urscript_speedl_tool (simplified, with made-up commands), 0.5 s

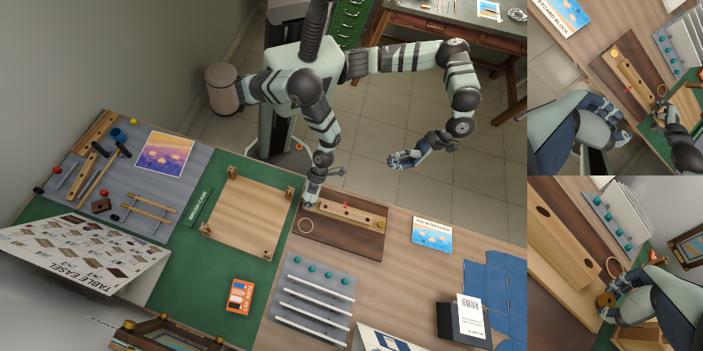R 206 913 315, 0 100 2, -31 2 -95, 19, tips 12 22 105, 21 54 105, 4 52 106, -9 36 47. L 448 718 391, -96 27 -1, -27 -91 32, 20, tips 12 -23 105, 18 -55 105, 4 -55 105, -10 -56 102. Base. Camera 962, 3 91 42, 100 -3 0

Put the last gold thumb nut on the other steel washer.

right: speedl(in_tool([0.000, -0.001, 0.000, -0.01, 0.01, 1.02]), a=5)
right: rq_move(191)
right: set_thumb([-0.005, -0.027, 0.006])
right: set_index([0.002, 0.016, 0.003])
right: set_middle([0.000, 0.014, 0.006])
right: set_ring([0.000, 0.000, 0.000])
left: speedl(in_tool([0.001, -0.001, 0.000, 0.00, 0.00, 0.00]), a=5)
left: rq_move(194)
left: set_thumb([0.000, 0.000, 0.000])
left: set_index([0.000, 0.000, 0.000])
left: set_middle([0.000, 0.000, 0.000])
left: set_ring([0.000, 0.000, 0.000])
set_base([0.000, 0.000, 0.000])
